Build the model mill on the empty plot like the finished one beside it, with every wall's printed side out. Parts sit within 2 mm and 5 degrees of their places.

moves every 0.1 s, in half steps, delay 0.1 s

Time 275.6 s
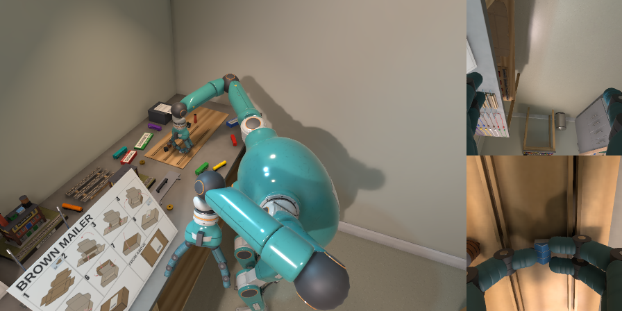C540 R451717520500600500591500458010t500485629i512512631m488512630e509644566 L487668336489588453597500477126t500575645i512426647m488426647e544618308

Rt500504498i500497499m500497499
Rt500505498i500496499m500496499
Ri500496498
Rt500506497i500495498m500495498
hold
R500498500
R500486500
R499468498
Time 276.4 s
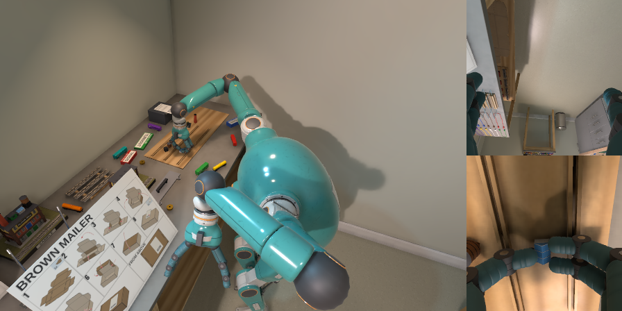C540 R451716520500600500591500458010t500485630i512512631m488512631e509644566 L486668336489588453597500477126t500575645i512426647m488426647e544618308

R491448489
R480438472
R459442443
R440452417500498500500e409496457
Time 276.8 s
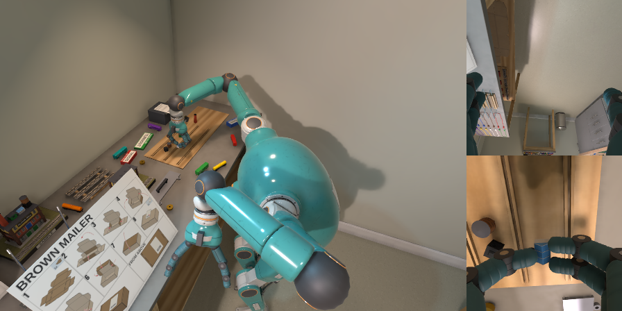C540 R446704514500600500591500458010t500485630i512512631m488512631e503643563 L487668336489588453597500477126t500575645i512426647m488426647e544618308

R430460404500496500500e399492442
R431462401
R431464401499496503500
R428466401499494503500
